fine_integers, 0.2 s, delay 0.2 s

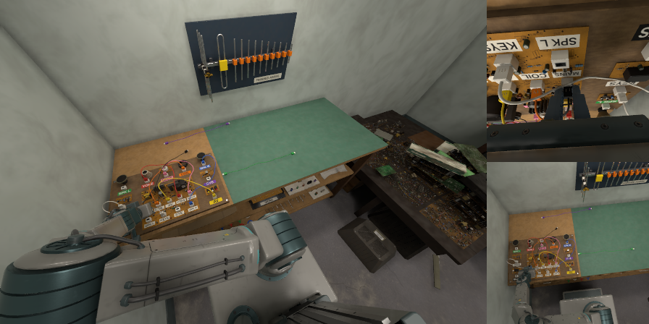R 425 425 49, 61 1 -79, -3 100 -1, 13. Base. Camera -6 123 745, 58 -23 -78, -37 -93 0
42542,42531,4874,-425,24893,38,1292,0,0,0

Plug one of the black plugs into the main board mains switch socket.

42496,42507,5044,-407,24903,15,2292,-10,0,2
